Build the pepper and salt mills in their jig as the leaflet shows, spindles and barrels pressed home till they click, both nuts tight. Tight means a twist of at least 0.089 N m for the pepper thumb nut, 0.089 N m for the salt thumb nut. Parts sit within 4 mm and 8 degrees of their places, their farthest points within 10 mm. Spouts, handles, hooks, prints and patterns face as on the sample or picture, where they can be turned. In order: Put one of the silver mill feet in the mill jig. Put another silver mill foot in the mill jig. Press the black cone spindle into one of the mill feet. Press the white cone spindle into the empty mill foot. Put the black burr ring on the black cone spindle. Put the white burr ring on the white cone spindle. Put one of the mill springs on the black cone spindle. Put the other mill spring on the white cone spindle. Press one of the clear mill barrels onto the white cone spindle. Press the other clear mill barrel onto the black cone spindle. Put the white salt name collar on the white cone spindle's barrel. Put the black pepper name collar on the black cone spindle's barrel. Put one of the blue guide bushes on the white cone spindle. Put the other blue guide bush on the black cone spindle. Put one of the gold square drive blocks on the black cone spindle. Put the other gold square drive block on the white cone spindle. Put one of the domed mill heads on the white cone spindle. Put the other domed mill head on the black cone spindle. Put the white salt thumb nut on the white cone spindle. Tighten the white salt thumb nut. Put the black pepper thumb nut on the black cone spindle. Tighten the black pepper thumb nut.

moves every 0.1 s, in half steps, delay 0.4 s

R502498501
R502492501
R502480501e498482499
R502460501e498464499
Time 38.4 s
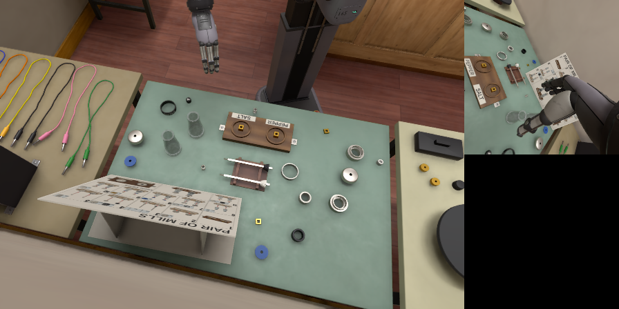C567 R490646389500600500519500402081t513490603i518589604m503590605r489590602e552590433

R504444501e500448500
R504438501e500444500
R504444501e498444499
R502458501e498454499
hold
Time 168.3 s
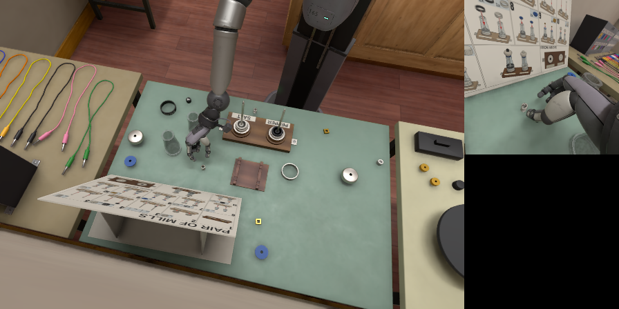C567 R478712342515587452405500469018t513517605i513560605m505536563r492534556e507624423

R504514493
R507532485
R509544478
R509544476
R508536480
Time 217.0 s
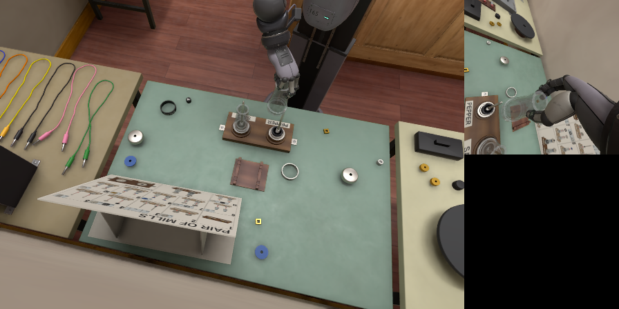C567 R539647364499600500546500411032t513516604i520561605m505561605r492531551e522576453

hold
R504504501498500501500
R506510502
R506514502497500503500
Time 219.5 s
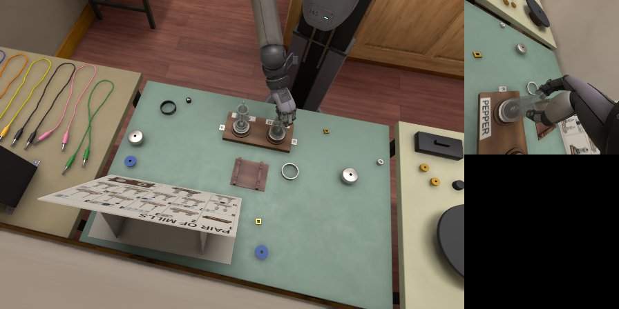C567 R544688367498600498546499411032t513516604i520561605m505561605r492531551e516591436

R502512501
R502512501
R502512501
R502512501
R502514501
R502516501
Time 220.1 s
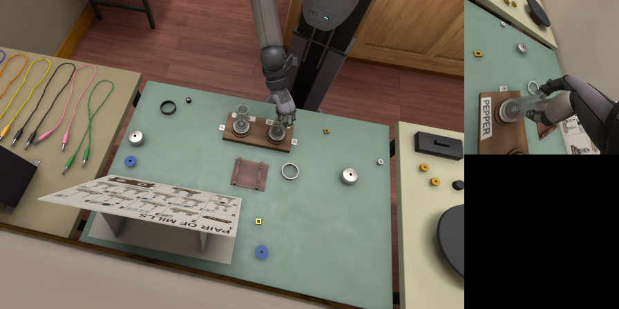C567 R544689367499600498546499411032t513516604i520561605m505561605r492531551e516592435

R502520501
R502524501
R501528502
R501532502
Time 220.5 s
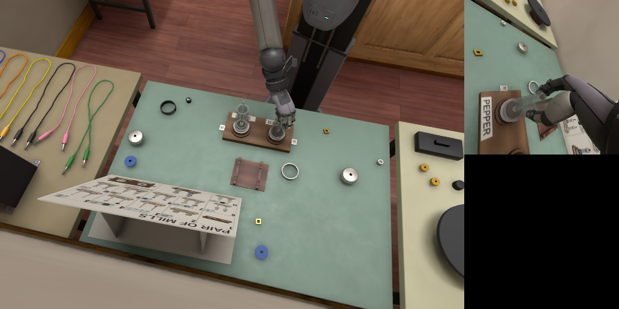C567 R544691367498600498546499411032t513516604i520560605m505561605r492531551e516593434

R501534502
R499538502
R499536502
hold
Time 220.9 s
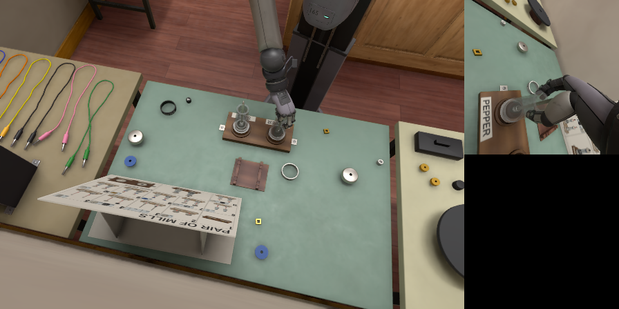C567 R545691367498600497546498411032t513515604i520560605m505560605r492531551e515593434

R499522502
R499516502
R499512502
hold
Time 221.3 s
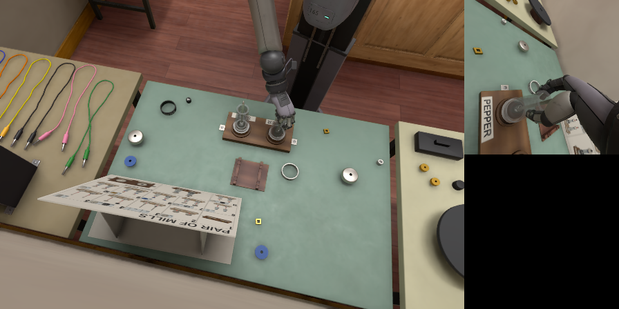C567 R545693367498600497546498411031t514516604i520559604m505560604r492531551e515595433

hold
hold
Rt499510499i500499500m500498500r500503504
Rt501525494i499491499m500491498r500503503
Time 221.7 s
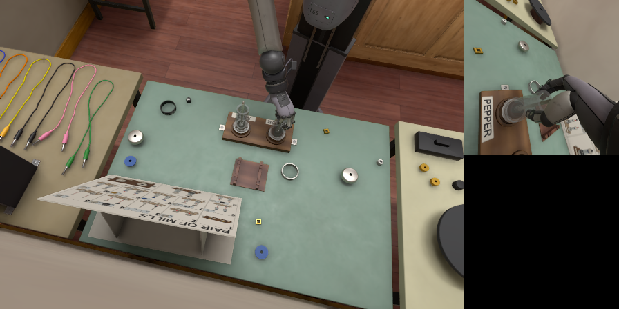C567 R545693367498600497546498411031t514516604i520559604m505560604r492531551e515595433

Rt503540484i498483495m499483494r500502501
Rt505545479i497479493m499479491r500500498
Rr500500498
Rr500500498
Ri499478493r500500498
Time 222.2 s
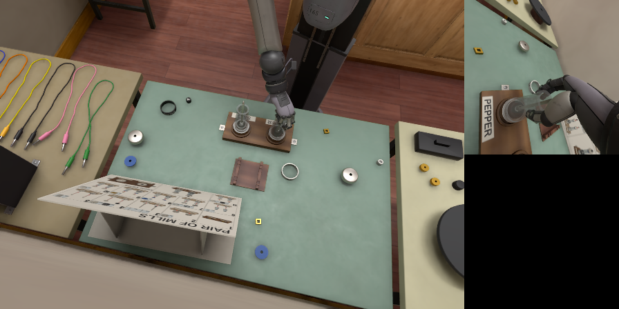C567 R545693367498600497546498411032t514516604i520560605m505561605r492533553e515595433

Rr500500498
R500514500
R500518500t503543479r500501498
R502522501
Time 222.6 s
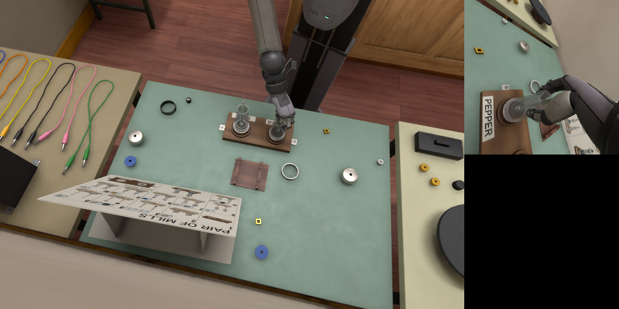C567 R545694367498600498546499411030t514518604i519560605m503561604r492533551e515595433

R502524501
R500528500t504543479i496480493m501480492r500501499
R500532500
R500534500
R499536502
Rr500501499
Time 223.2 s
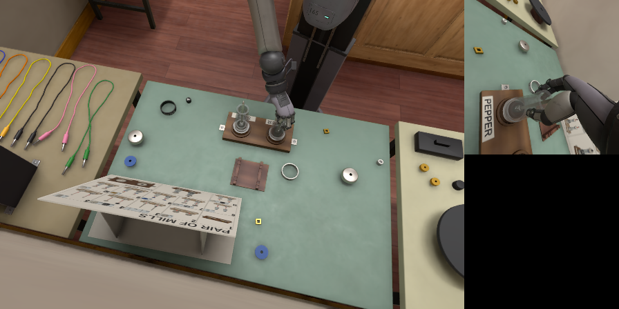C567 R545694367498600497546498411030t514518604i521559605m504561604r492534548e515595433

R499526502
R499522502
R499516502
hold
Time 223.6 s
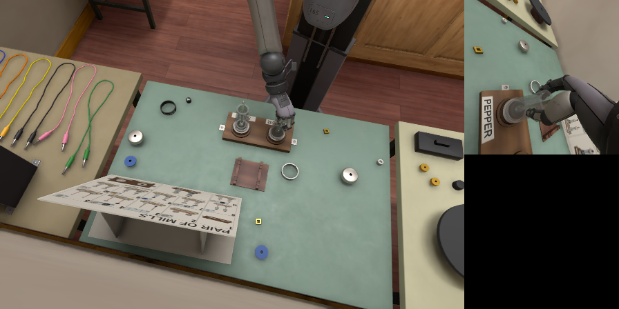C567 R545694367498600497546498411030t514517604i519559604m505560603r492535548e515596432

hold
hold
R499508502
R499502502
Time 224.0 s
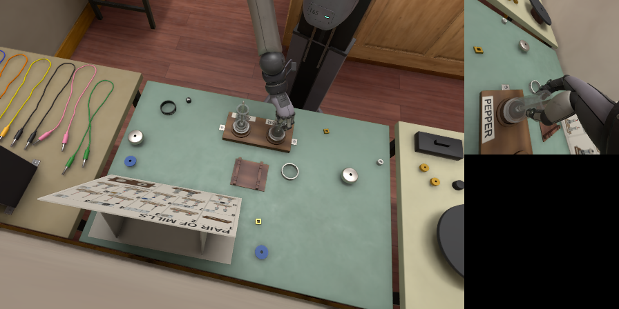C567 R545694367498600497546498411030t514517604i519559604m505560603r492536547e515596432

R499500502
hold
hold
hold
Rt502535487i499485496m500485495
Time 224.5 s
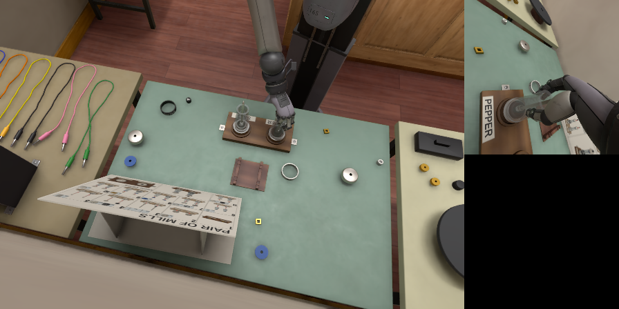C567 R545694367498600497546498411030t514517604i519559605m505560604r492536547e515595433

Rt500513498i500495499m500494499
Rt500499500i500501500m500501500
Rt500498500i499502500m500502500
Rt500498499i499503500m500503500
Rt500497499i500504500m500504500
Rt500488499i500513500m500513500r500499504
Rt499489500i501513500m501512501r500498505
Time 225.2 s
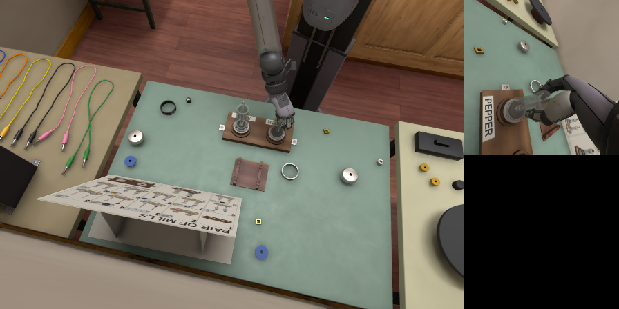C567 R545694367499600498546499411033t514515605i519560605m504561604r492536547e515595433

Rt499492500i501508500m501507501r500498506
Rt499498500r500499505
hold
Rr500500502
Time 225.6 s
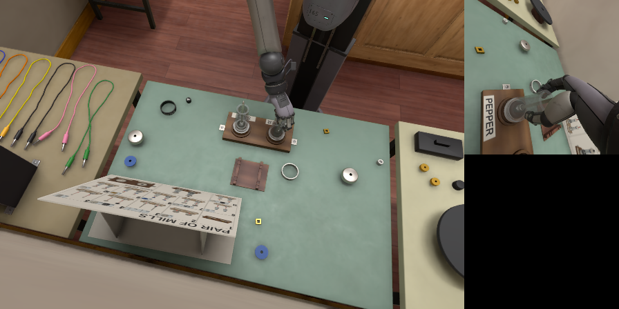C567 R545694367498600498546499411043t514511604i519566605m505567604r492536548e515595433

hold
hold
hold
hold
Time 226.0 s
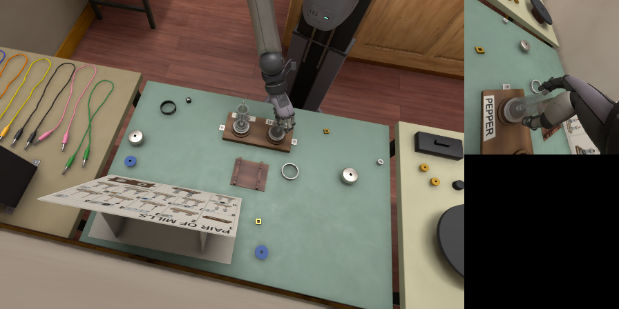C567 R545694367498600498546499411058t513504604i520574605m505575605r492534555e515595433

R500500500
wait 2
R502478501
R502452501
R502422501502502494500
R502408501503502490500
R498414499504504487500
R493432496506502487500
R493458496505502491500
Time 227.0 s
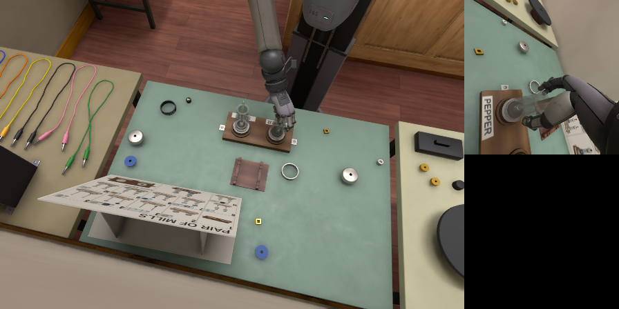C567 R544691367498600498546499411058t513504604i520574605m505575605r492534555e515593434

hold
hold
hold
hold
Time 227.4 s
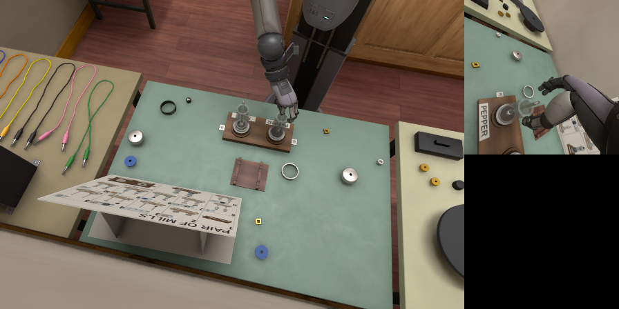C567 R544678367505600501545498411058t513504604i520574605m505575605r492534555e515587441

hold
B504498500
B515493501
B529487502
R494504494501500498500 B538483502
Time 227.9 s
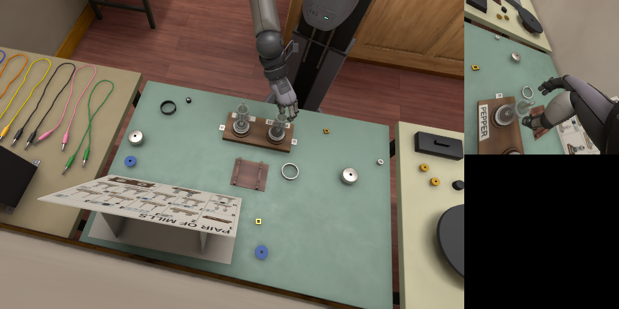C567 R543676366506600502544498410058t513504604i520574605m505575605r492534555e514587442

B537484502
B526489501
hold
hold
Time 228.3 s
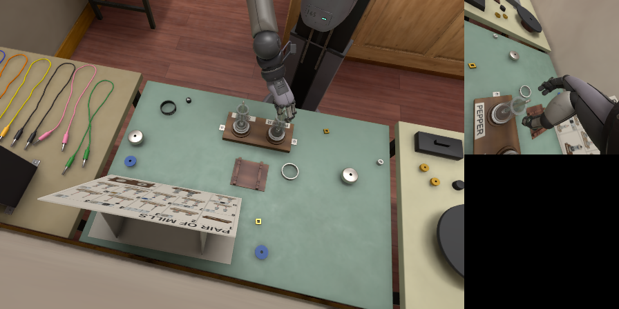C567 R540675364506600501545498411058t513504604i520574605m505575605r492534555e509587438

hold
hold
hold
hold
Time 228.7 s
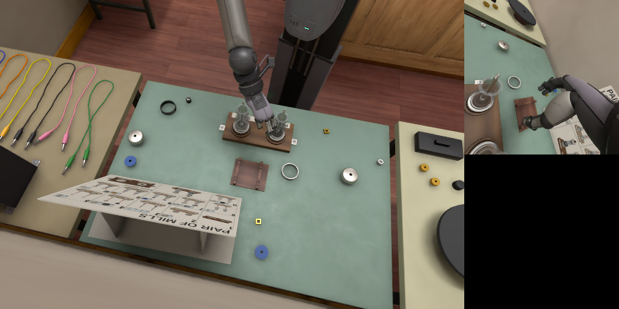C567 R527677355508600502545498411058t513504604i520574605m505575605r492534555e499587431

hold
hold
hold
hold
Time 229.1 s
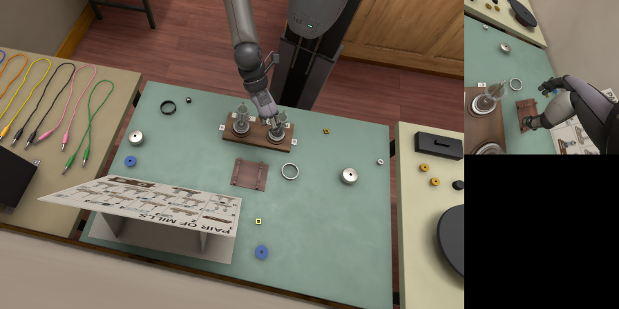C567 R529676356507600501545498411058t513504604i520574605m505575605r492534555e499587432

hold
Ri500501500
Rt500498501i499504501m499491498
Rt500493501i496509501m499478488
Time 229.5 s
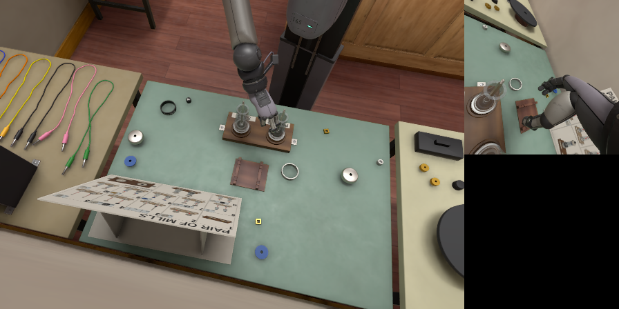C567 R529676356507600501545498411058t513504604i520574605m505575605r492534555e499587432

Rt500489500i494512499m499465470
Rt500489499i494510498m500473465
Rt500492498m501485473
Rt500496499
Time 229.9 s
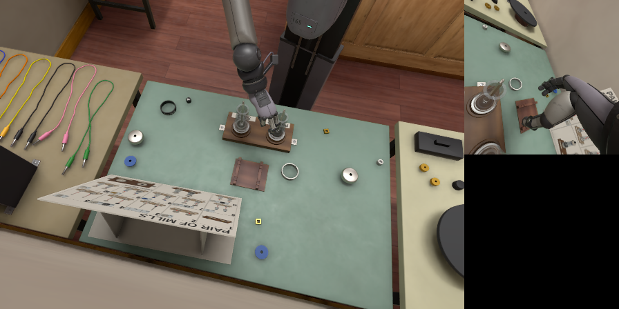C567 R529676356507600501545498411058t513502604i519577606m505569604r492534555e499587432

Rm501498494
Rm500500496
hold
R500502494501500498500t500505501i500495501
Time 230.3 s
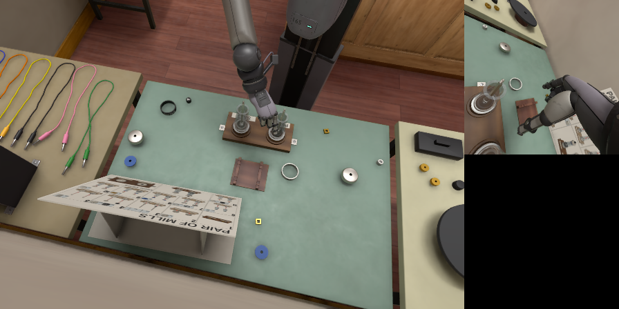C567 R529676356507600501545498411060t513490603i513588604m505537568r492534555e499587432

R491510481504502493500
R484522462507504483500t500505501
R481542444512506474500t500509502i500496501m500500499
R485558431514508467500t500502500i500504499
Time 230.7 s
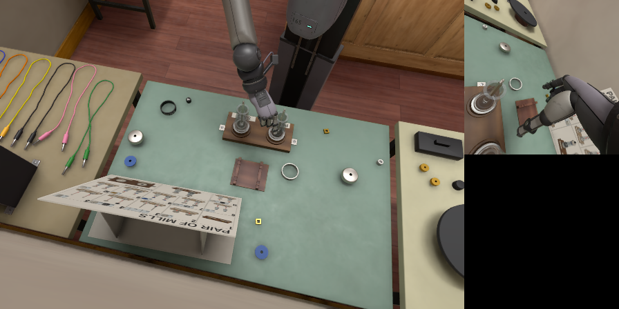C567 R529676356507600501545498411060t513489603i513588604m505537563r492534555e499587432

R494572425516510461500t500508501i500498500
R506578426517510459500t500518501i500485501m500500498r500500498
R520582433517510457500t500497500i500504499m500500501r500500501
R533584439517510457500t500492499i500510498m500500501r500500501
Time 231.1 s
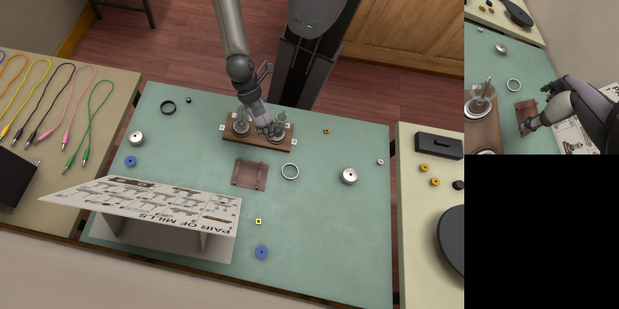C567 R527680350516599506543498410048t513498605i513579607m505537562r492534555e496593428

R545588447517510457500i500513497
R556590454517510459500
R564592463515510463500
R563586471514510469500
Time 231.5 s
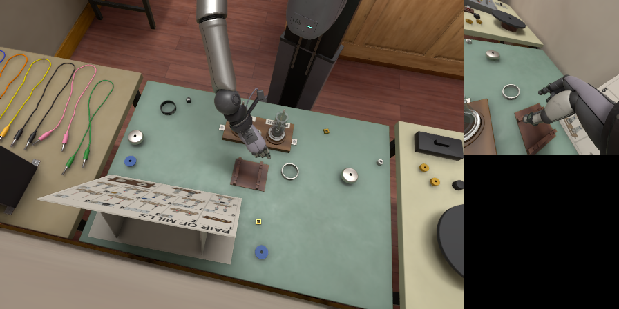C567 R529692339538591514538498407039t513504606i513574608m505537562r492533555e491613417

R556570480509508478500
R541550488
R526526495502502494500
R513512498
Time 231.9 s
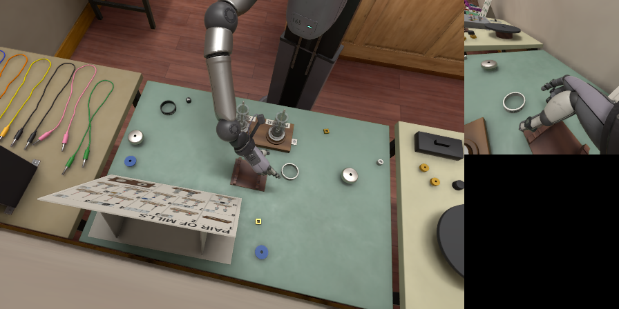C567 R538707331558579520533499406051t513496605i513582605m505537562r492534556e496635409

hold
R502500501
hold
hold
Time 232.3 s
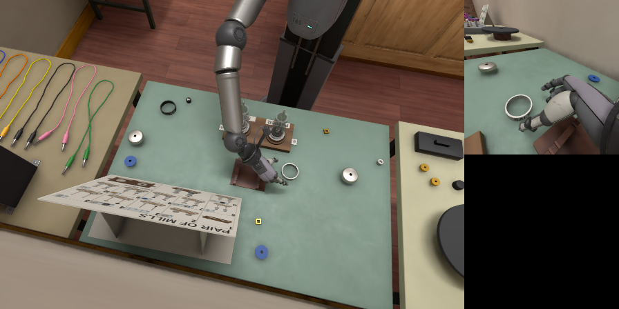C567 R544714329565573521530500405051t513496605i513582605m505537562r492534556e503647406

R510510507
R521524513
R531534516
R535538515
R532532512
R526526510
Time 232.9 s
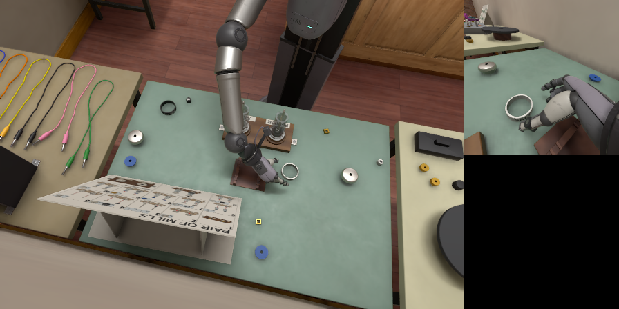C567 R545715329565573521530500405051t513496605i513582605m505537562r492534556e504647406

R517516507
hold
hold
hold
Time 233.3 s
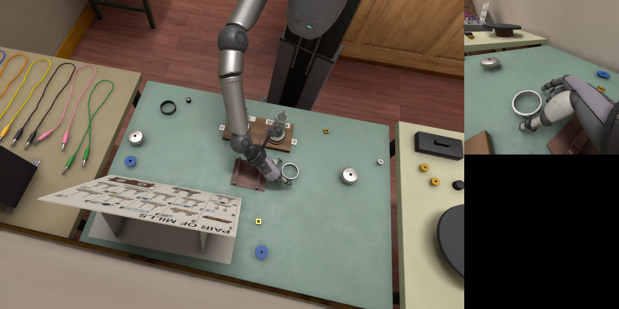C567 R550721332565573521530500405051t513496605i513582605m505537562r492534556e505650406

R499492504
R502500499500500500500
R502500499
hold
hold
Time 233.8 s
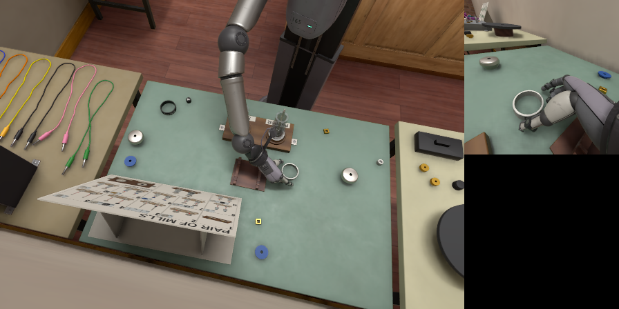C567 R550721331565574519530499404051t513496605i513582605m505537562r492534556e505651406

hold
R505498504
R503494503
R501490502
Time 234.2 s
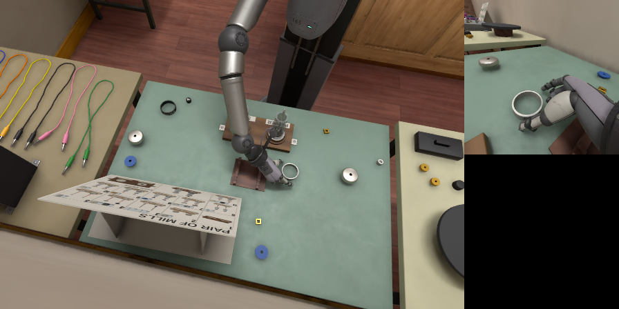C567 R550721331565574519529499404051t513496605i513582605m505537562r492534556e505651406

R498484499
R494480498
R492476498
R489464497
R484454497
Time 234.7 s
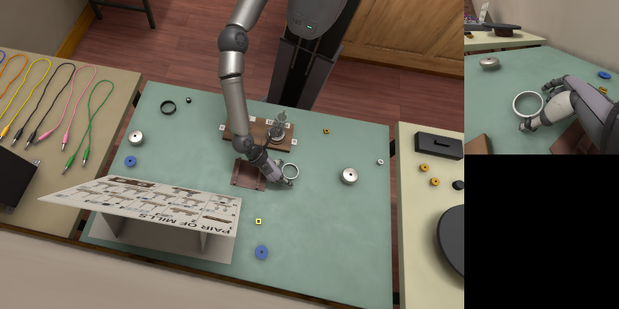C567 R550721331565574519530499404051t513496605i513582605m505537562r492534556e505650406

R480444496
R482444497
R489458497
R494476498
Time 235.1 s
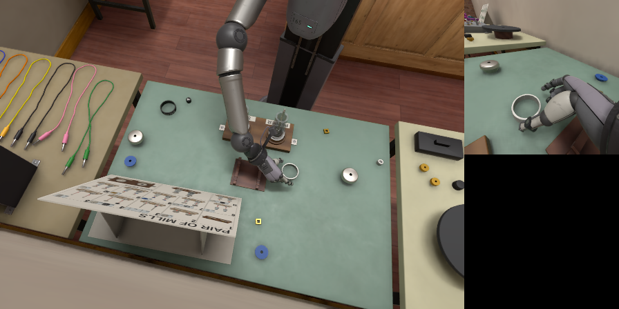C567 R549717330565574519530499404051t513496605i513582605m505537562r492534556e503648406

hold
hold
hold
hold
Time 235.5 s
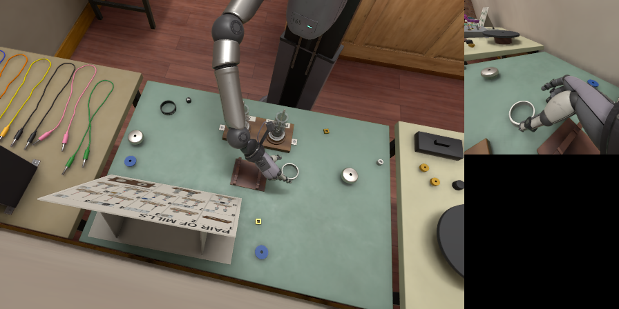C567 R546709330565574519530499404051t513496605i513582605m505537562r492534556e501641407

hold
B502497504
B507489516
B514477534
B520466550
B525458562
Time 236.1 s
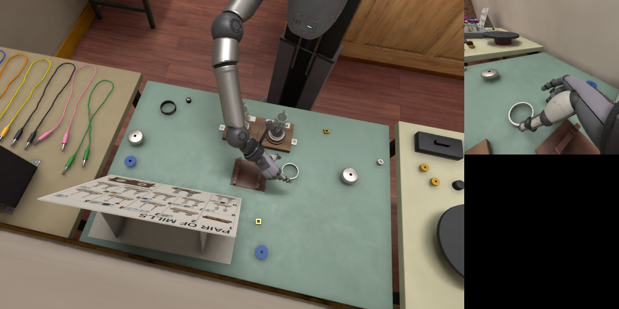C567 R545708330565574519530499404051t513496605i513582605m505537562r492534556e500641407

B528454567
B528454568
B525459562
B520467551
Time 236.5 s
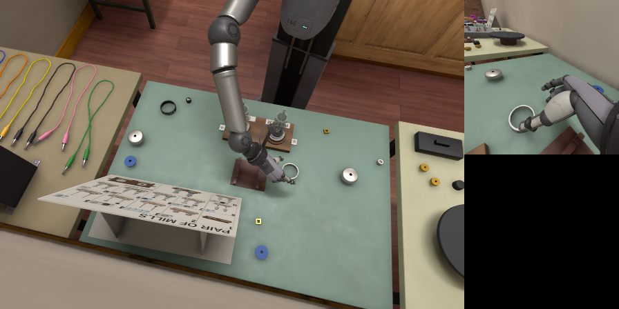C567 R548708327563574525538499407051t513496605i513582605m505537562r492534556e496641400

B514477535
B507488517
hold
hold
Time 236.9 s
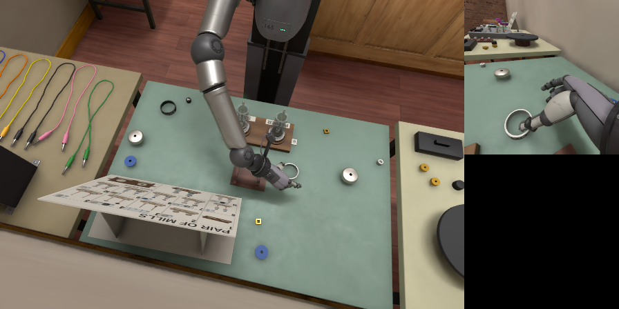C567 R551708324557573536555499416051t513496605i513582605m505537562r492534556e487641386

hold
hold
hold
hold
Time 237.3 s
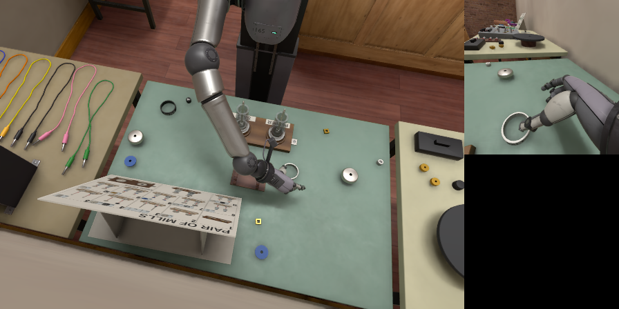C567 R553708322555573540560499420051t513496605i513582605m505537562r492534556e485641380

hold
R484496504
R467498507
R457510512502500501500
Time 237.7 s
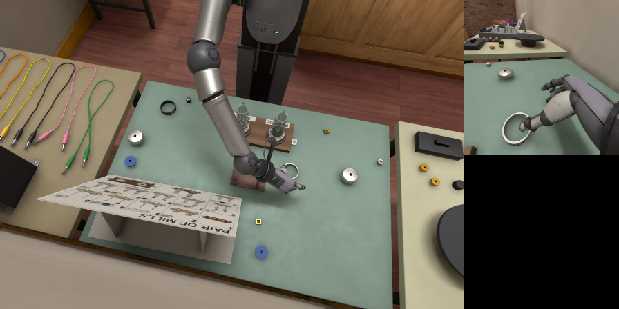C567 R553708323555574540560499420051t513496605i513582605m505537562r492534556e485641380

R459526517502498501500
R472538525
R484538526
R492526520
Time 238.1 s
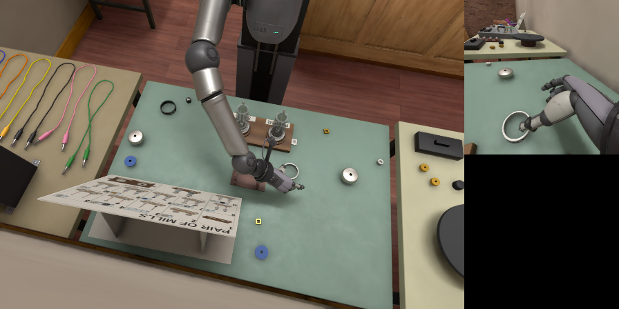C567 R551708323555574540560499420051t513496605i513582605m505537562r492534556e483640380

R498514512
hold
hold
hold
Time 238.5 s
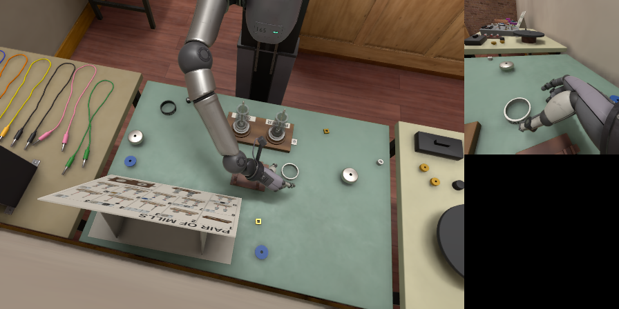C567 R546713326554573541561500420051t513496605i513582605m505537562r492534556e479642381

hold
R514512510
R526526516
R535538523
